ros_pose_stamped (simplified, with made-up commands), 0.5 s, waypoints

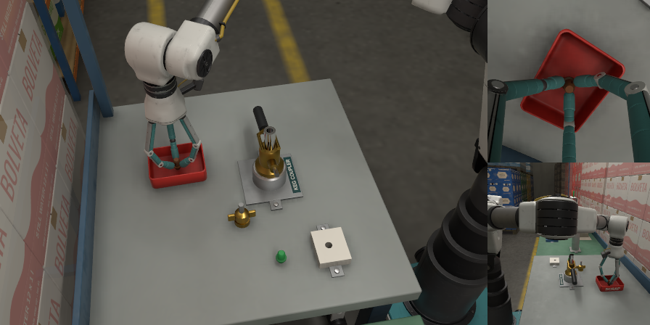R 630 -226 31, 0 0 -100, 0 100 0, 14, tips 0 -13 198, 12 7 200, -11 7 199. Camera 596 476 814, -10 -64 -76, -98 20 -3
pose: {position: {x: 0.6298, y: -0.2256, z: 0.0305}, orientation: {x: 0.000, y: 1.000, z: -0.001, w: 0.002}}
gripper: {position: 0.0138}
thumb: {thumb_x: 0.0000, thumb_y: -0.0130, thumb_z: 0.1984}
index: {index_x: 0.0116, index_y: 0.0075, index_z: 0.1995}
middle: {middle_x: -0.0110, middle_y: 0.0070, middle_z: 0.1991}

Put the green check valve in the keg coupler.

pose: {position: {x: 0.6298, y: -0.2252, z: 0.0374}, orientation: {x: 0.000, y: 1.000, z: 0.001, w: 0.000}}
gripper: {position: 0.0226}
thumb: {thumb_x: 0.0000, thumb_y: -0.0178, thumb_z: 0.1994}
index: {index_x: 0.0154, index_y: 0.0090, index_z: 0.1995}
middle: {middle_x: -0.0148, middle_y: 0.0090, middle_z: 0.1991}
